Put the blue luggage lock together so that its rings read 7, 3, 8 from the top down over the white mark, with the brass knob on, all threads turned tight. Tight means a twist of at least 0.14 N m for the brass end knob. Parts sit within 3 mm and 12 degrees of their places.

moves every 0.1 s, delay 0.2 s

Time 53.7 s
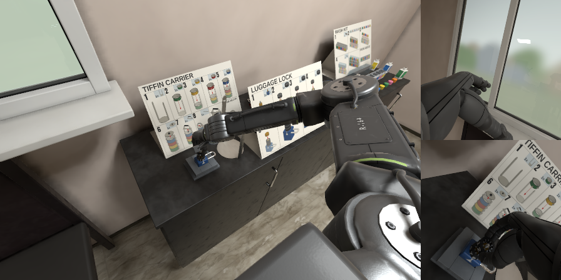C546 R490634365499600499445500584025t512520604i520558605m505558605r491536547l482536543e571558331 L384499243492546588594534491081t513510603i518411604m503411605r489410602l476412586e405537145 E468546

R501507499
R500507499
R500507499e495501502
R500507499
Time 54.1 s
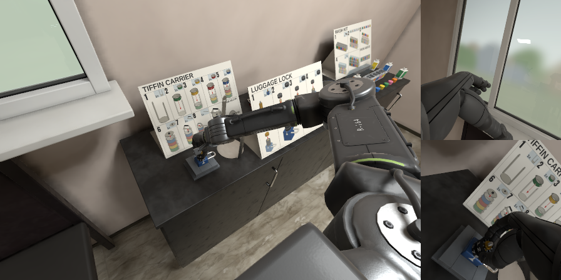C546 R490636365499600499445500584025t512520604i520558605m505558605r491536547l482536543e570560331 L384499243492546588594534491081t513510603i518411604m503411605r489410602l476412586e405537145 E468546

R501505499
R501503499
hold
hold
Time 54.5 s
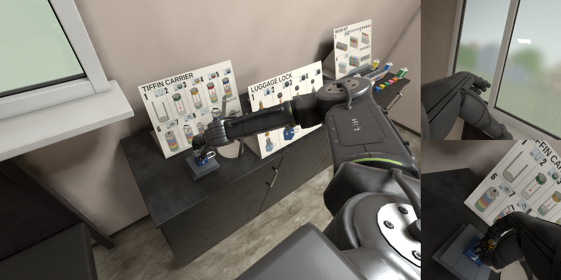C546 R490638365499600499445500584025t512520604i520557605m505558605r491536547l482536543e569560331 L384498243492546588594534491081t513510603i518411604m503411605r489410602l476412586e405537145 E468546

Rt501506499i500497499m500497499
Rt500499500i500499500m500499500
Ri500501500m500501500
R501499499t500499500i500502500m500502500
R501490499t500498500i500502500m500503500
R501477500t500497500i500503500m500503500
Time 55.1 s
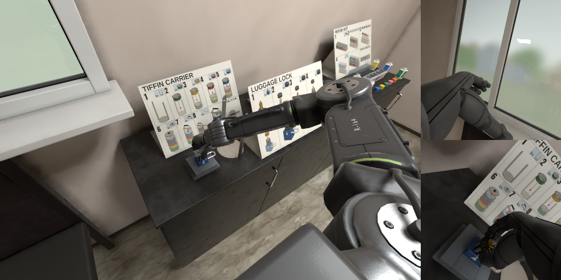C546 R490638365499600499445500584028t512518605i520558605m505558605r491536547l482536543e569560332 L384498243492546588594534491081t513510603i518411604m503411605r489410602l476412586e405537145 E468546

R501460500t500496500i500505500m500504500r500499503l500498502
R500447501501500501500l500499502
R501438501504500502500t501498500m500502500r500498506l501498504e516477493
R502434502507500505500r500500503e520478490
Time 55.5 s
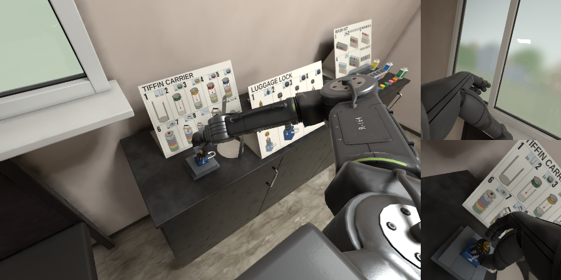C546 R490633365499600499446500584035t512516605i520562605m505562605r491536547l482535543e571557331 L384498243492546588594534491081t513510603i518411604m503411605r489410602l476412586e405537145 E468546

R503432504514501509500r500500503l500500501e525483487
R503432505519501512500l500500501e527490485
R504433508524501514500r500500502l500500501e526495484
R504434512525501516500e525498484
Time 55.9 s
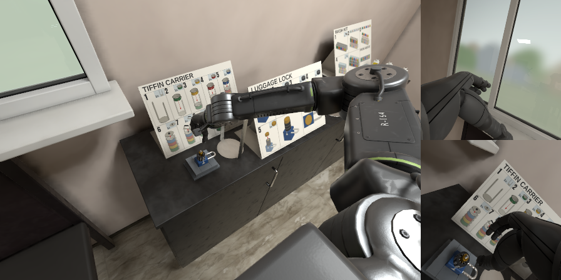C546 R490612366494600506446491584038t513514605i520565605m505564605r491535552l482533547e577551328 L384499243492546588594534491081t513510603i518411604m503411605r489410602l476412586e405537145 E468546

R505437518526501517500l500500501e522500485
R506441525527501517500r500500501l500500501
R506451532527501517500l501500501
R506463535526501516500r500499501l501500501
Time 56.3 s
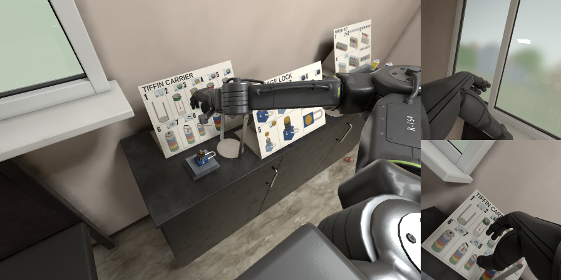C546 R491591371479592532451461578039t513514605i520565605m505564605r491535554l482533548e585549323 L384499243492546588594534491081t513510603i518411604m503411605r489410602l476412586e405537145 E468546

R506478532522501513500
R505488525517500510500l500500501
R503496516
R502498507505500503500
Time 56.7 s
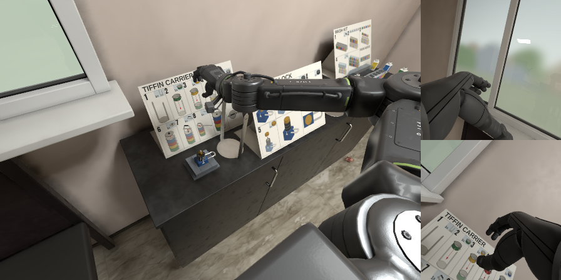C546 R492577382465574557461433563039t513514605i520565605m505564605r491534555l482533549e589551320 L384499243492546588594534491081t513510603i518411604m503411605r489410602l476412586e405537145 E468546

hold
hold
R500500499
hold
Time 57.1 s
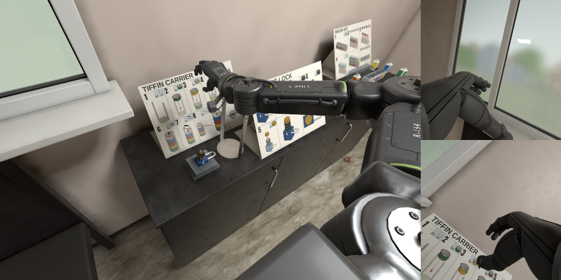C546 R493575386461567563465426557039t513514605i520565605m505564605r491534555l482533550e589553320 L384499243492546588594534491081t513510603i518411604m503411605r489410602l476412586e405537145 E468546

B500499500
B499496501
B499491503
B498485504
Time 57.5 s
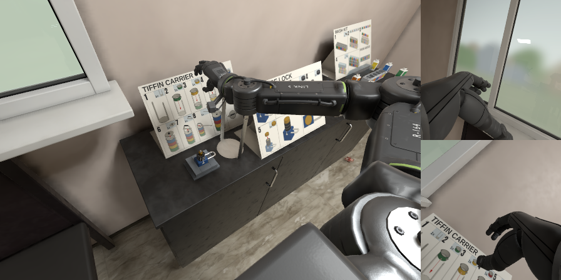C546 R492575386461567563465426557039t513514605i520565605m505564605r491534555l482533550e589553321 L384499243492546588594534491081t513510603i518411604m503411605r489410602l476412586e405537145 E468546

B498480505
B497475507
B497471509
B496467510
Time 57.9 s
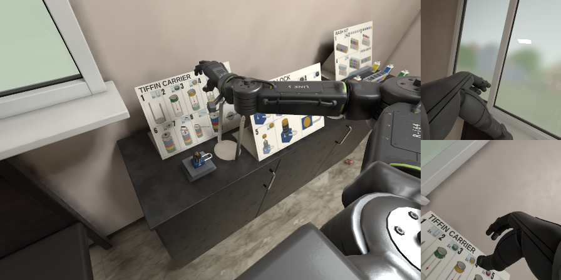C546 R493575386461567563465426557039t513514605i520565605m505564605r491534555l482533550e588553320 L384499243492546588594534491081t513510603i518411604m503411605r489410602l476412586e404537145 E468546

B496462510
B495458511
B495454513
B494450514
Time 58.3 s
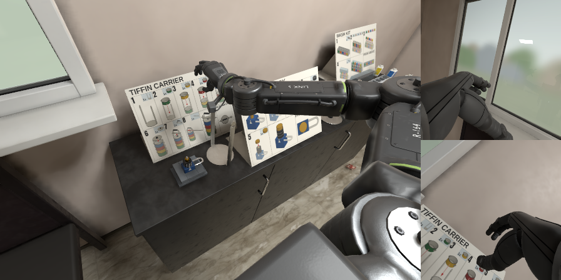C546 R493575386461567563465426557039t513514605i520565605m505564605r491534555l482533550e588553320 L384499243492546588594534491081t513510603i518411604m503411605r489410602l476412586e403537145 E468546

B494447515
B494444516
B494440517
B493437518
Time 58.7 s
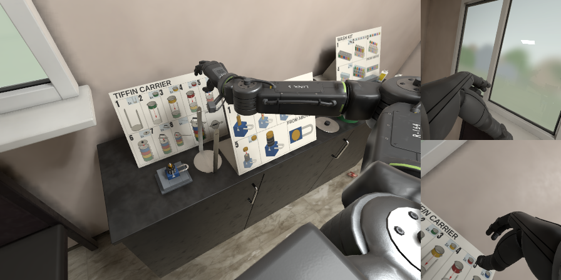C546 R492575386461567563465426557039t513514605i520565605m505564605r491534555l482533550e586553319 L384499243492546588594534491081t513510603i518411604m503411605r489410602l476412586e402537145 E468546

B493435518
B492433519
B492431519
B493430520
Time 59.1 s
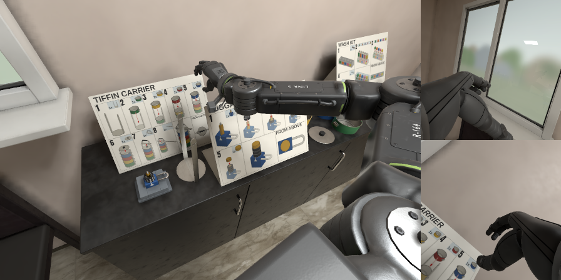C546 R492575386461567563465426557039t513514605i520565605m505564605r491534555l482533550e586553319 L384499243492546588594534491081t513510603i518411604m503411605r489410602l476412586e401537145 E468546

B493429520
B492428520
B492428520
B492427521
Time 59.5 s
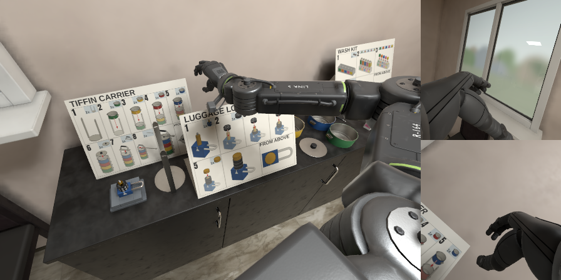C546 R492575386461567563465426557039t513514605i520565605m505564605r491534555l482533550e586553319 L384499243492546588594534491081t513510603i518411604m503411605r489410602l476412586e401537145 E468546

B492427521
B492428520
B493430519
B493431519
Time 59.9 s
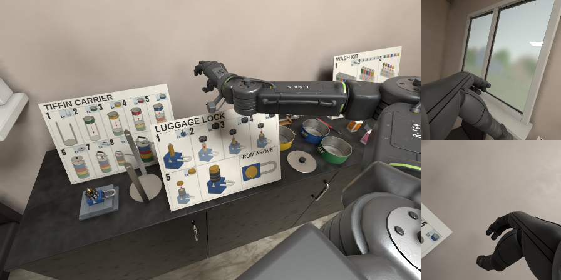C546 R492575386461567563465426557039t513514605i520565605m505564605r491534555l482533550e585553319 L384499243492546588594534491081t513510603i518411604m503411605r489410602l476412586e401537145 E468546

B493432519
B493434519
B493437518
B493439517
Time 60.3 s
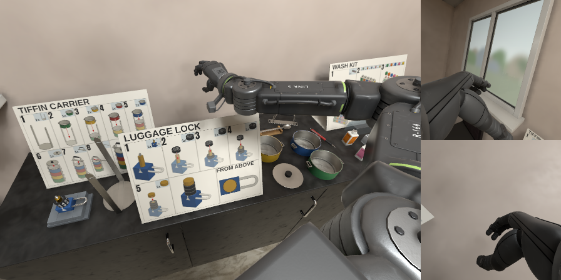C546 R492575386461567563465426557039t513514605i520565605m505564605r491534555l482533550e586553318 L384499243492546588594534491081t513510603i518411604m503411605r489410602l476412586e401537144 E468546

B494442516
B494445516
B494449515
B494452513
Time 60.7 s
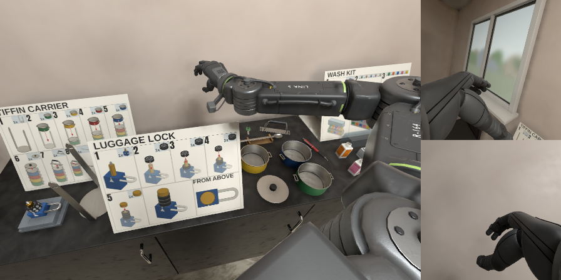C546 R492575386461567563465426557039t513514605i520565605m505564605r491534555l482533550e586553319 L384498243492546588594534491081t513510603i518411604m503411605r489410602l476412586e401537145 E468546

B495456512
B496461511
B496465510
B496469509
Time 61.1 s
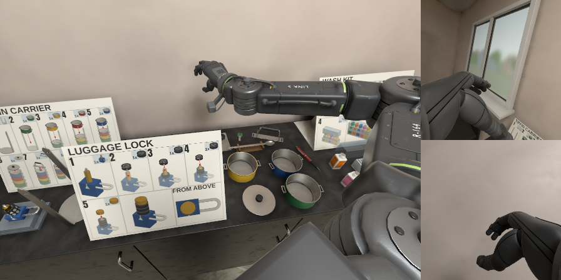C546 R492575386461567563465426557039t513514605i520565605m505564605r491534555l482533550e586553319 L384498243492546588594534491081t513510603i518411604m503411605r489410602l476412586e402537145 E468546

B497474508
B498479506
B498483504
B498488503
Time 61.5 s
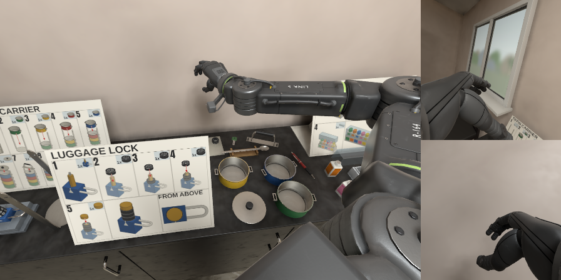C546 R492575386461567563465426557039t513514605i520565605m505564605r491534555l482533550e587553320 L384498243492546588594534491081t513510603i518411604m503411605r489410602l476412586e403537145 E468546

B499494502
hold
hold
hold
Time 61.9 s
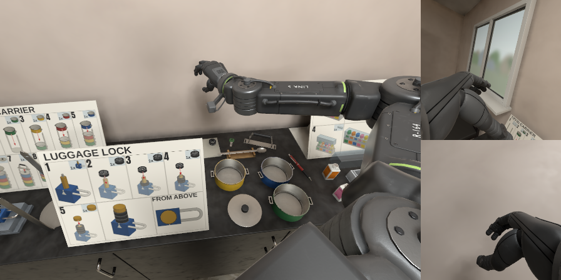C546 R492576386461567563465426557039t513514605i520565605m505564605r491534555l482533550e588553320 L384498243492546588594534491081t513510603i518411604m503411605r489410602l476412586e404537145 E468546

hold
hold
R507502505496500497500
R512507511491500494500
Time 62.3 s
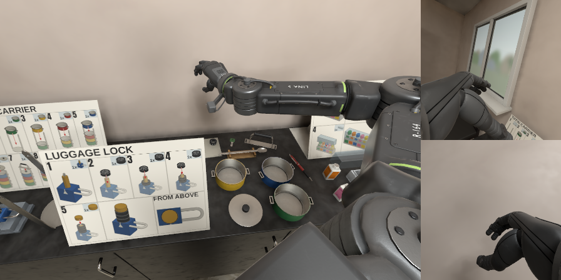C546 R492575386461567563465426557039t513514605i520565605m505564605r491534555l482533550e589553321 L384499243492546588594534491081t513510603i518411604m503411605r489410602l476412586e405537145 E468546

R516520517484500490500
R517532519478500486500
R515544518473500484500
R512552515472500483500
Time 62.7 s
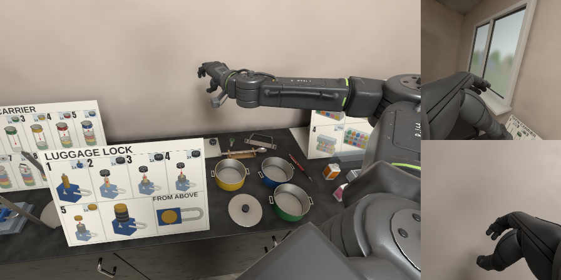C546 R496580390467577555460436565039t513514605i520565605m505564605r491534555l482533550e589552320 L384499243492546588594534491081t513510603i518411604m503411605r489410602l476412586e405537145 E468546

R509557512471500483500e472489518
R506560509471499482500
R504560507473496482500
R503561506477492484500
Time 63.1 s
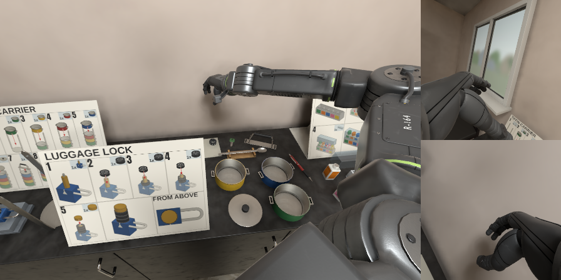C546 R500598395483595527450468581039t513514605i520565605m505564605r491534555l482533550e583549324 L384499243492546588594534491081t513510603i518411604m503411605r489410602l476412586e405537145 E468546

R503561504484486488500
R503562502491481493500
R502563501496477497500
R502561501499475499500
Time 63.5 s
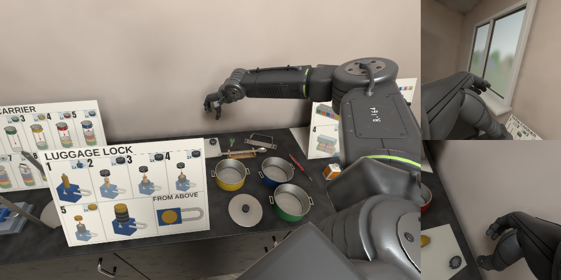C546 R502618396498600502439497579039t513514605i520565605m505564605r491534555l482533550e572549331 L384499243492546588594534491081t513510603i518411604m503411605r489410602l476412586e405537145 E468546

R502556501500475500500
R502548500501476501500
R501539499501481501500
R501529499501486501500
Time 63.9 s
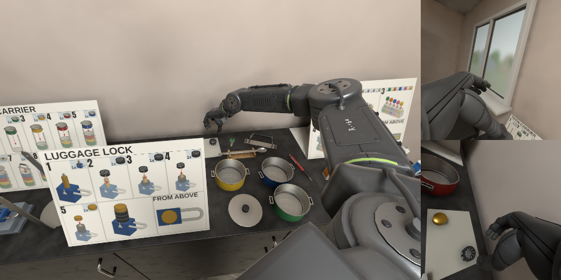C546 R502638396500600499420501560039t513514605i520565605m505564605r491534555l482533550e565561333 L384499243492546588594534491081t513510603i518411604m503411605r489410602l476412586e405537145 E468546

R501518498
hold
hold
hold
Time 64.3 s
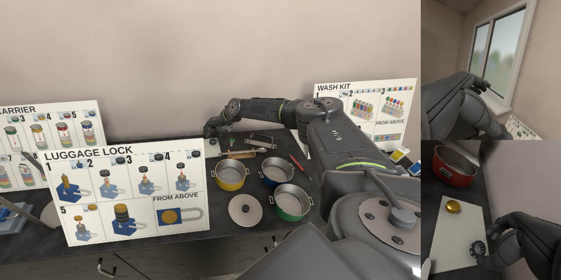C546 R502647396500600499412500547039t513514605i520565605m505564605r491534555l482533550e561571332 L384499243492546588594534491081t513510603i518411604m503411605r489410602l476412586e405537145 E468546

hold
R500505500
R499511500
R499515499
R500515499
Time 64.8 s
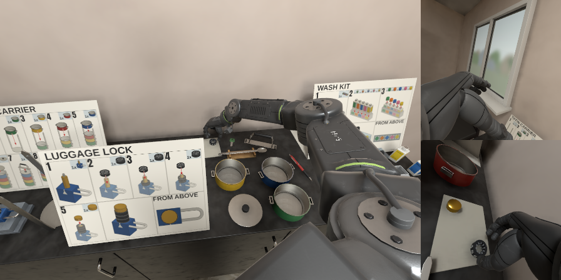C546 R502648396500600500412500547039t513514605i520565605m505564605r491534555l482533550e561572332 L384499243492546588594534491081t513510603i518411604m503411605r489410602l476412586e405537145 E468546

R501512499
R501508499t500503500i500497500m500497500
Rt500505500i500495500m500495500
Rt500505500i500495500m500495500
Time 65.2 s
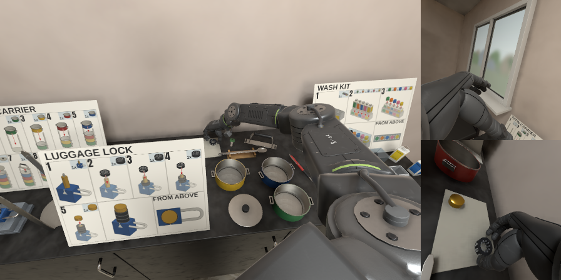C546 R502653396500600500412500547039t513514605i520565605m505564605r491534555l482533550e558576331 L384499243492546588594534491081t513510603i518411604m503411605r489410602l476412586e405537145 E468546

R500500499t500505500i500495500m500495500
Rt500504500i500495500m500495500
Rt500499500i500497500m500499500
Rt500505499i499498499m500498499
